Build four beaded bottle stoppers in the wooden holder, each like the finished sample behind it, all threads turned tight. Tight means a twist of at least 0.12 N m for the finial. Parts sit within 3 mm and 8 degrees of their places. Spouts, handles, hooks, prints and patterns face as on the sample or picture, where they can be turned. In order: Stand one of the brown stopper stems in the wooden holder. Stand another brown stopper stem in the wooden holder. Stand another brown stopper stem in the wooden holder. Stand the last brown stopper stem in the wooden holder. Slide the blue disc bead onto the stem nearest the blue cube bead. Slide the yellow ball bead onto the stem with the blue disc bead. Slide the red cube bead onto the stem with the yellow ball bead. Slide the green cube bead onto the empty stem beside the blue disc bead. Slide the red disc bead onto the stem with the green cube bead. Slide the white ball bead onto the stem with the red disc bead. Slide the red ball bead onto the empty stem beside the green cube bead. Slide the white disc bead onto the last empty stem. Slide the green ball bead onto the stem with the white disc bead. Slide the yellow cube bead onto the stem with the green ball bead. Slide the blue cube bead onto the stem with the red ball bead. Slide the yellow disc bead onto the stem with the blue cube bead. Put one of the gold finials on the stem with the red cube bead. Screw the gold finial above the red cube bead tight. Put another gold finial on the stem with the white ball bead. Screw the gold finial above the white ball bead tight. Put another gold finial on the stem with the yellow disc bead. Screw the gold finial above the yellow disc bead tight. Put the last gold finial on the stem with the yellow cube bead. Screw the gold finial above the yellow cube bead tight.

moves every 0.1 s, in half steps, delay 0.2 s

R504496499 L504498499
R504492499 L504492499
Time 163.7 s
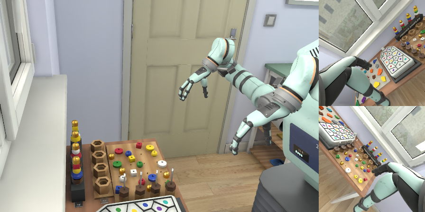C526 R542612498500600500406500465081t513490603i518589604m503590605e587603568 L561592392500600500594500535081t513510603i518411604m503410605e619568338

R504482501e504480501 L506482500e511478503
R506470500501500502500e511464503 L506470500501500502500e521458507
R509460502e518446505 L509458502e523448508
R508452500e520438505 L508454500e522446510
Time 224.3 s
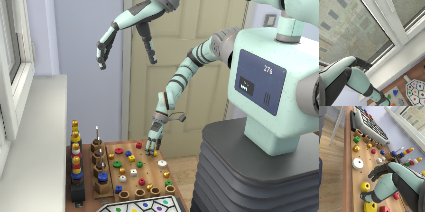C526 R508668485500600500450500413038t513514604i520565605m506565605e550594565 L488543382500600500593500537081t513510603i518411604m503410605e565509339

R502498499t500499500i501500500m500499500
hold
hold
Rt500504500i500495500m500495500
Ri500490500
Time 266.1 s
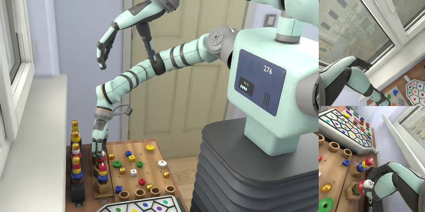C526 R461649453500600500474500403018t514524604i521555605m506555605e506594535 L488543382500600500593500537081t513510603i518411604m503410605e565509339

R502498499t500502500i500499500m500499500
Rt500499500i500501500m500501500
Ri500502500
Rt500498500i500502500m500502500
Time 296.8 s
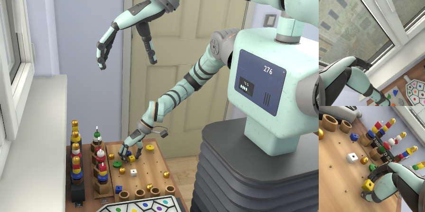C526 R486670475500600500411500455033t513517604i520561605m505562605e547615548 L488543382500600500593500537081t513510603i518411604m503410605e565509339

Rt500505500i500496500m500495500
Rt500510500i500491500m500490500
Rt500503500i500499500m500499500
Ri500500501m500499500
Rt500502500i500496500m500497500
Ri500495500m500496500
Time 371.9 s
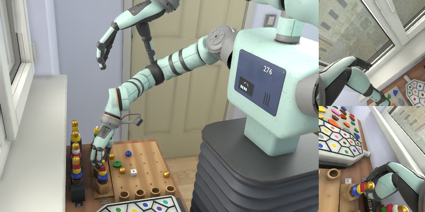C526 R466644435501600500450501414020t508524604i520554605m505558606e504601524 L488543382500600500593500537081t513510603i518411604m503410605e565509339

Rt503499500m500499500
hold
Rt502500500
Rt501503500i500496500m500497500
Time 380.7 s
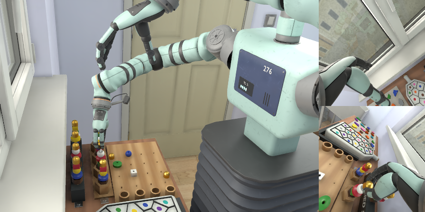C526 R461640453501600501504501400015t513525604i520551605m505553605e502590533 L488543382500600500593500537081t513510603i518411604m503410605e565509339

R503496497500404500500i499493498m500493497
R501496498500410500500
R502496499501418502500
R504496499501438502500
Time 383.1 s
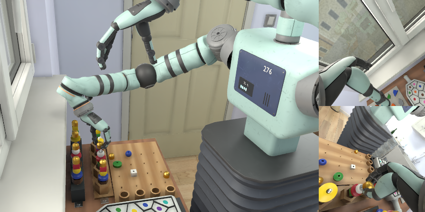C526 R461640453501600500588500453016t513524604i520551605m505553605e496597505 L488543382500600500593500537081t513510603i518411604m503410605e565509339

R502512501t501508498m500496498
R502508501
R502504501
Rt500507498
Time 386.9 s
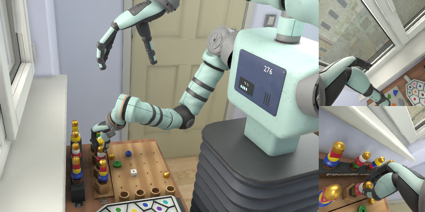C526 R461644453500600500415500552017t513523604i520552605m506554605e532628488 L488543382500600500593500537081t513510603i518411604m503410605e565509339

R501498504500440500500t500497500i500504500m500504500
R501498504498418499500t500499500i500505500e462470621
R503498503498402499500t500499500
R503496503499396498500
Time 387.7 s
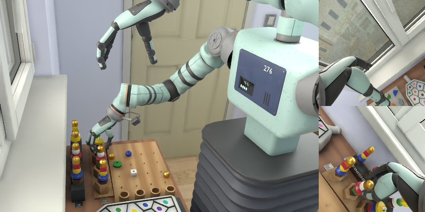C526 R462644453500600502413501451026t513520604i520559605m506559605e520616525 L488543382500600500593500537081t513510603i518411604m503410605e565509339

R499494502498398499500
R498494501498398499500e457472475
R499494498498396499500
R501494498498396499500
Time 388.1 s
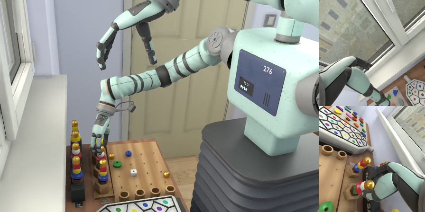C526 R461644454500600502482502402026t513520604i520559605m506559605e509604530 L488543382500600500593500537081t513510603i518411604m503410605e565509339

R501494498498398501500
R501496498500398500500
R501496498502408499500
R501494498500428500500
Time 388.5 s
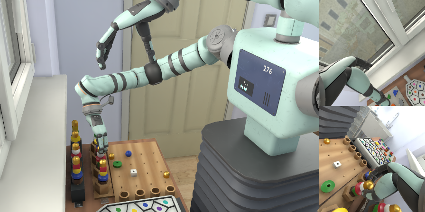C526 R461644453500600500557500418026t513520604i520559605m506559605e499597516 L488543382500600500593500537081t513510603i518411604m503410605e565509339

R502494499500452500500
R502496501502478501500
hold
hold
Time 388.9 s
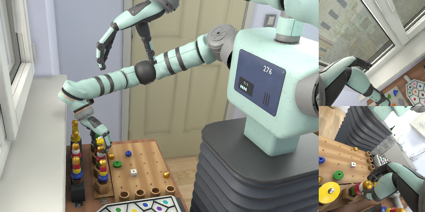C526 R461644453501600500588499453026t513520604i520559605m506559605e494594507 L488543382500600500593500537081t513510603i518411604m503410605e565509339

hold
Rt500505500i500495500m500496500
hold
Rt500505500i500495500m500496500
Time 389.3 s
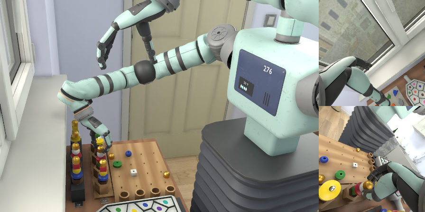C526 R461644453500600500589500454026t513520604i520559605m506559605e494594507 L488543382500600500593500537081t513510603i518411604m503410605e565509339

Rt500501500i500499500m499500500
Rt500507498i499496499m500497499
Rt501511497i499495498m500496498
R502496499500506500500t501508498i499496499m500497499
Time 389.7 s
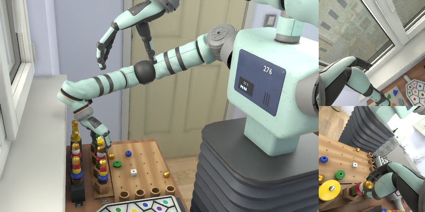C526 R461644453500600500589500454018t513524604i520554605m505555605e494594507 L488543382500600500593500537081t513510603i518411604m503410605e565509339

R504496499500520500500t501508498i499496499m500496499
R504496501500536500500t501510497i499495499m500495499
R504498501500552500500t501511496i499494498m500494498
R502498501500570500500t501513496i499493498m500493498
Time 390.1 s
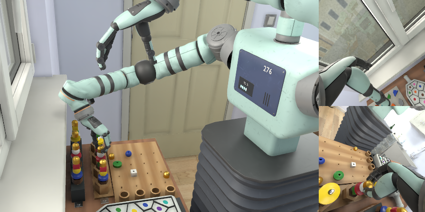C526 R461644453500600501583500444016t513526604i520554605m505555605e495594508 L488543382500600500593500537081t513510603i518411604m503410605e565509339

R502498501500586500500t501515495i499492497m499492497e540532561
R502498501498594501500t502517495i499491498m499491497
R502498501499598502500t502518494i499491497m499491496
R504498499501598502500e546520551
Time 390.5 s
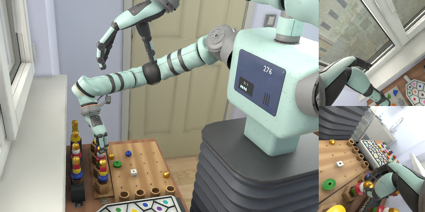C526 R461644453501600501531501405015t513526604i520553605m505554605e504601524 L488543382500600500593500537081t513510603i518411604m503410605e565509339

R504498499500598500500t502516494
R504498499498598501500t502515495i499493498m500493497e540526522
R504498499498598501500
R504498499500598500500t501515495e531544479
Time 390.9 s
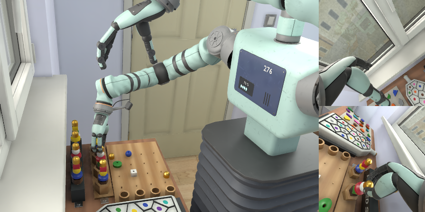C526 R461644453501600501458501409014t513526604i520552605m505554604e513605533 L488543382500600500593500537081t513510603i518411604m503410605e565509339

R504498499501600502500
R501498498502600501500
R501498498502600499500
R503498497502598501500t501514496m500493498
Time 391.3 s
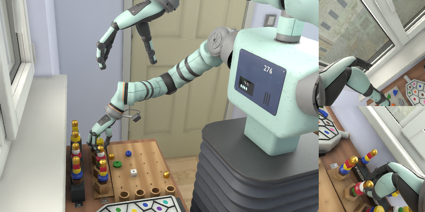C526 R462644453501600500411500455014t513526604i520553605m505554605e518613529 L488543382500600500593500537081t513510603i518411604m503410605e565509339

R504498499502598501500
R504498499504590499500
R505498496504570499500t502513496i499494498
R505498496504546501500t502512496m500494497
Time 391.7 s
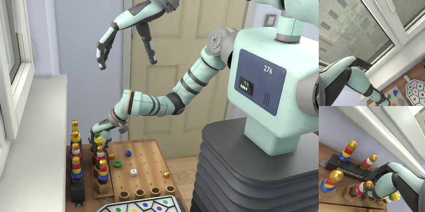C526 R461644453500600499404501527015t512526604i520552605m505554605e525625508 L488543382500600500593500537081t513510603i518411604m503410605e565509339

Rt502511496i499495498
R504498501502504499500t501511497m500494498
R502498501t501512496
Rt502516495i499493498m500492497
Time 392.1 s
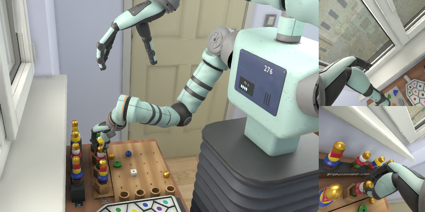C526 R462644453500600500415500553015t513526604i520553605m505554605e530628491 L488543381500600500593500537081t513510603i518411604m503410605e565509339

Rt502517494i499492498
Rt501509497i499496499m500495498
R502498499500498500500t500501500i500499500m500499500
R502498501500496500500t500499500i500501500m500501500
R502498501500492500500t500498500i500502500m500502500
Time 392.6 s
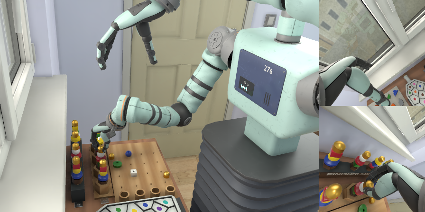C526 R462644453500600500415500553015t513526604i520553605m506554605e530627491 L488543382500600500593500537081t513510603i518411604m503410605e565509339

R502498501500480500500t500498500i500502500m500503500
R501498502500460500500t500497500i500503500m500503500
R501498502500440500500e468480592
R501496502498418499500t500498500
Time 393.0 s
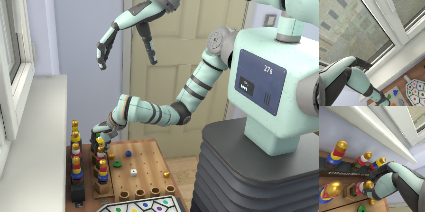C526 R462644453500600501411500546019t513524604i520555605m506556605e529627494 L488543381500600500593500537081t513510603i518411604m503410605e565509339

R501496504498402499500t500498500i500502500
R503496503499396498500
R502496501499396498500m500501500
R502494499498396499500
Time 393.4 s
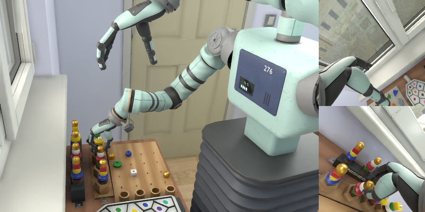C526 R462644453500600501402500479025t513521604i520558605m506558605e519617523 L488543382500600500593500537081t513510603i518411604m503410605e565509339

R501494502498398499500t500499500
R499494502498398499500
R498494501498398499500e463464496
R498494501498398499500
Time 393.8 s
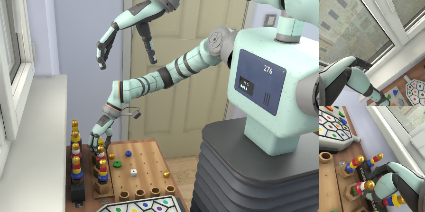C526 R462644453500600502446502416026t513520604i520558605m506559605e512603534 L488543382500600500593500537081t513510603i518411604m503410605e565509339

R499496498498398499500
R501494498498396499500
R501494498498396501500
R501496498500398500500
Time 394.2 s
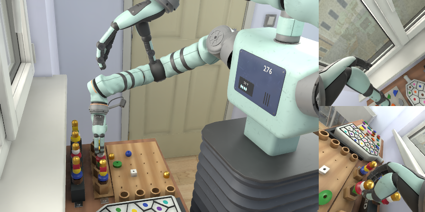C526 R461644454500600501521501402027t513520604i520558605m506559605e503598526 L488543382500600500593500537081t513510603i518411604m503410605e565509339

R503496497502408499500
R503494497500428500500
R502494499500452500500
R502496499502478501500
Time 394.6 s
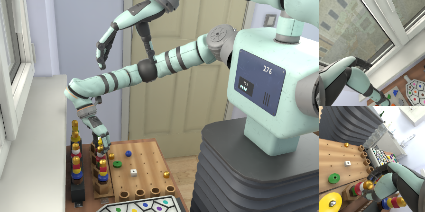C526 R461644453500600500576500435027t513520604i520558605m506559605e496594513 L488543382500600500593500537081t513510603i518411604m503410605e565509339

hold
hold
hold
Rt500504500i500495500m500495500
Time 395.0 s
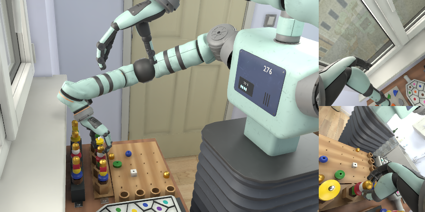C526 R461644453500600500589500454027t513520604i520558605m506559605e494592507 L488543382500600500593500537081t513510603i518411604m503410605e565509339

hold
Rt500504500i500495500m500495500
Rt500504500m500497500
Rt500504499i499498499m500498499
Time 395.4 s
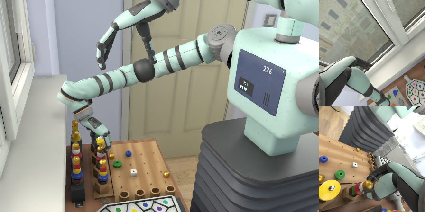C526 R461644453500600500588500453019t513523604i520554605m506554605e494592507 L488543382500600500593500537081t513510603i518411604m503410605e565509339

Rt501510497i499495498m499496498
Rt501513496i499494498m499494497
hold
R502496501500506500500t501513496i499493498m500494498
R502496501500520500500m500493498
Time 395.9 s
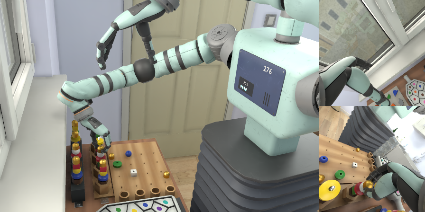C526 R461644453500600500588500453016t513525604i520553605m505554604e494592507 L488543382500600500593500537081t513510603i518411604m503410605e565509339

R504496501500536500500t501513496i499493498
R502496501500552500500t501514496i499493498
R502498501500568500500e531526551
R502498501500584500500t502516495i498492498m500492497
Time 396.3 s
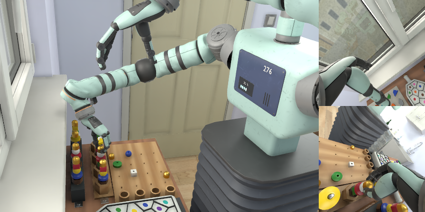C526 R461644453500600501573500432015t513525604i520552605m505553605e496594514 L488543382500600500593500537081t513510603i518411604m503410605e565509339

R502496501500594500500t502518494i498491497m500491496
R504498501499598502500
R504498501499600502500
R504498499500598500500t502517495m499491497e539516541
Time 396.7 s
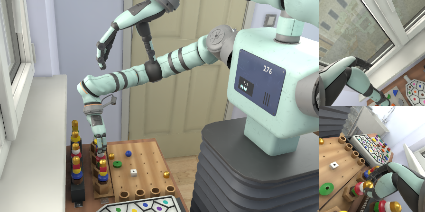C526 R461644453501600501522501402015t512525604i520552605m506553605e503598525 L488543382500600500593500537081t513510603i518411604m503410605e565509339

R504498499500598500500
R504498499501598502500t502516495i499492498m499492497e530532504
R504498499501598502500t502515495i499493498m500493497
R503498497500600500500t502513496i499494499
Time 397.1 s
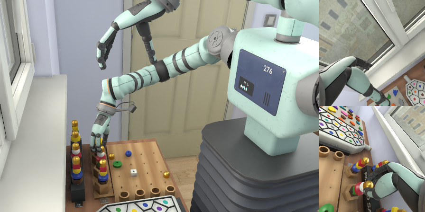C526 R462644453501600501449501414015t512525604i520552605m505553605e511601535 L488543382500600500593500537081t513510603i518411604m503410605e565509339

R501498498501600502500t502512497m500494498e524560437
R502498499502600501500t501511497i499495499
R504498499502598501500t501509497m499495498
R501498498502600501500t501508498i499496499m499496499
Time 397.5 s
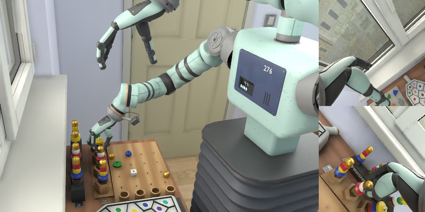C526 R462644453501600499402501481015t512525604i520552606m506553605e518616523 L488543382500600500593500537081t513510603i518411604m503410605e565509339

R503498497504590501500t501507498i499497499
R506498498504570499500
R504498499504544499500
R504498499504520501500
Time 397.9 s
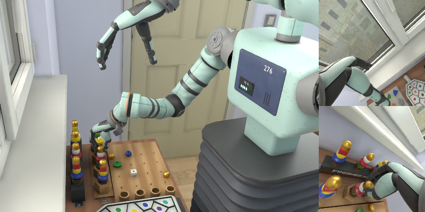C526 R461644453500600499409501541016t512525604i520553606m505553605e524625503 L488543382500600500593500537081t513510603i518411604m503410605e565509339

Rt501508498i500496499
Rt501509498i500495499m500495498
hold
Rt501505499i499497499m500497499
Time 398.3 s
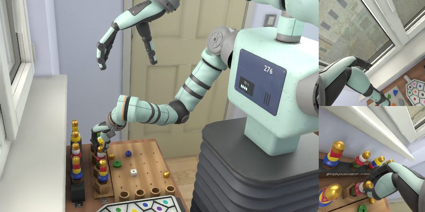C526 R462644453500600500415500553016t512525604i520552606m505553605e527626494 L488543382500600500593500537081t513510603i518411604m503410605e565509339

R502498499500498500500t500501500i499500500m500499500
R502498499500496500500t500499500i500501500m500501500
R502498501500492500500t500499500i500502500m500502500
R502498501500480500500t500498500i500503500m500503500e485494535
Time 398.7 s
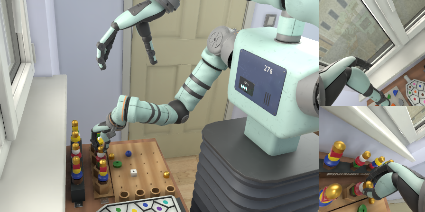C526 R462644453500600500415500553017t512524605i520553606m505553605e527626494 L488543382500600500593500537081t513510603i518411604m503410605e565509339

R501498502500462500500t500497500i500503500m500503500
R501498502499440498500t500496500i500504500m500504500
R501496502498416499500t500498500i500504500
R503496503498402499500
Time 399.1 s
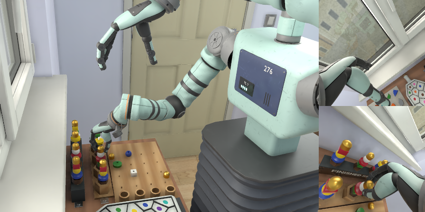C526 R462644453500600501405500532023t512521605i520556606m505557605e524625501 L488543381500600500593500537081t513510603i518411604m503410605e565509339

R503496503499398498500i500501500
R501496502498396499500
R500494500498396499500
R500494500498396501500
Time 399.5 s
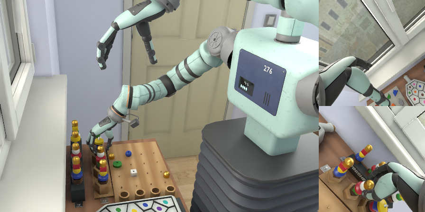C526 R462645453501600501413501451027t512520605i520559606m505559605e515610530 L488543382500600500593500537081t513510603i518411604m503410605e565509339

R500494500498398499500
R499494502498398499500
R498494501498398499500e465480471
R499494498498396499500
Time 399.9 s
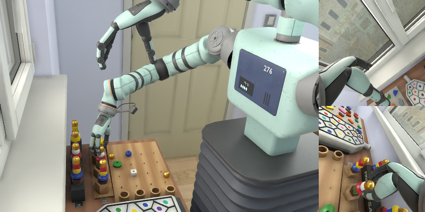C526 R462645453501600502463502407027t512520605i520559606m505559605e510600535 L488543382500600500593500537081t513510603i518411604m503410605e565509339

R501494498498396499500
R501494498498398501500
R501494498500398500500
R501496498500406500500
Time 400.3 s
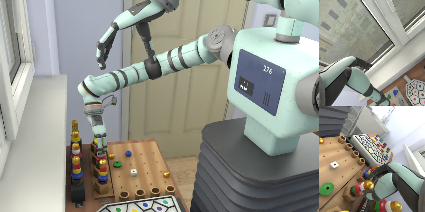C526 R461644453500600500548500412027t512520605i520559606m505559605e500595522 L488543382500600500593500537081t513510603i518411604m503410605e565509339

R501496498500428500500
R504496499502452499500
R504496499502478501500
R502496499
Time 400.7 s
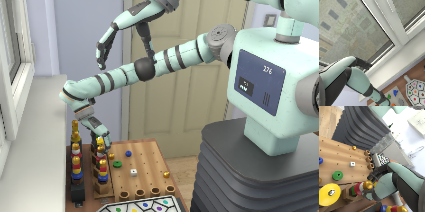C526 R461644453501600499586499449027t512520605i520559606m505559605e494592510 L488543382500600500593500537081t513510603i518411604m503410605e565509339

hold
R502496501
hold
hold
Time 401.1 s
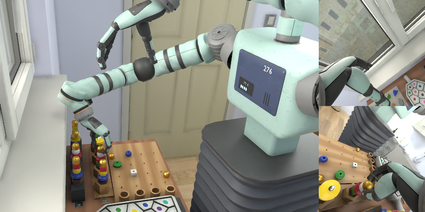C526 R461644453500600500589500454027t512520605i520559606m505559605e493591508 L488543382500600500593500537081t513510603i518411604m503410605e565509339

Rt501506500i500494500m501495500
hold
Ri500494500m500495500
Rt500504499i500497499m500498499
Rt501510497i499494498m500496498
